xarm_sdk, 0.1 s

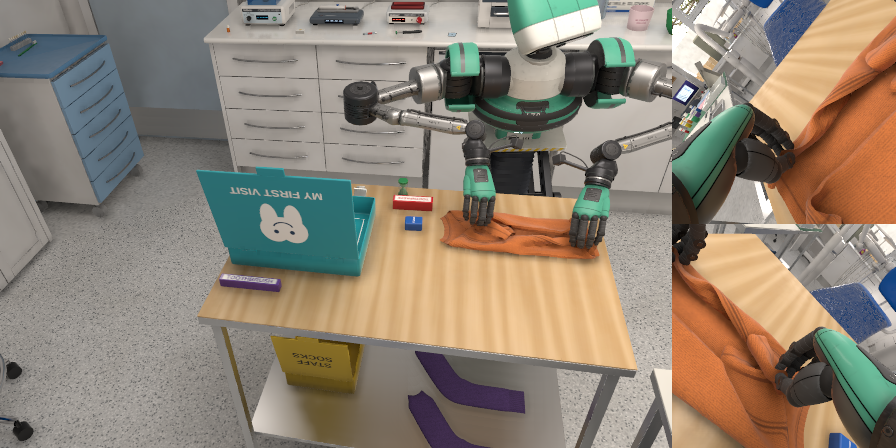R 467 -172 848, 8 -1 -100, 100 4 8, 0, tips 16 46 121, 21 59 125, 4 57 124, -12 55 122, -28 57 109. L 540 46 835, 22 -2 -97, -87 45 -21, 1, tips 16 -41 123, 21 -57 125, 4 -56 124, -13 -54 122, -27 -56 109. Base. Camera 1619 -419 1739, -78 -9 -62, -7 100 -6
right.set_servo_cartesian([466.8, -172.0, 848.1, 175.2, 0.7, 92.4])
right.set_gripper_position(0)
right.move_thumb(16.0, 45.7, 120.7)
right.move_index(20.9, 58.8, 125.0)
right.move_middle(4.4, 56.8, 124.0)
right.move_ring(-12.4, 54.8, 121.7)
right.move_little(-27.8, 56.6, 109.5)
left.set_servo_cartesian([540.0, 46.4, 835.5, -167.9, 4.6, -116.7])
left.set_gripper_position(6)
left.move_thumb(16.1, -40.8, 123.1)
left.move_index(21.3, -56.8, 124.9)
left.move_middle(4.0, -56.2, 124.5)
left.move_ring(-12.6, -54.1, 121.8)
left.move_little(-27.4, -56.0, 109.1)
base.move(0.0, 0.0, 0.0)

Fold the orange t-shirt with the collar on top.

right.set_servo_cartesian([460.4, -171.1, 847.7, 177.8, 0.1, 92.4])
right.set_gripper_position(49)
right.move_thumb(15.0, 34.7, 123.8)
right.move_index(20.9, 60.3, 125.0)
right.move_middle(4.4, 61.4, 125.1)
right.move_ring(-12.4, 61.9, 121.7)
right.move_little(-27.3, 62.7, 109.5)
left.set_servo_cartesian([535.0, 46.6, 835.8, -171.7, 3.2, -116.5])
left.set_gripper_position(112)
left.move_thumb(15.1, -31.4, 124.6)
left.move_index(21.3, -62.1, 125.6)
left.move_middle(4.0, -61.9, 125.6)
left.move_ring(-12.6, -61.6, 121.8)
left.move_little(-27.4, -62.9, 109.1)
base.move(0.0, 0.1, 0.0)
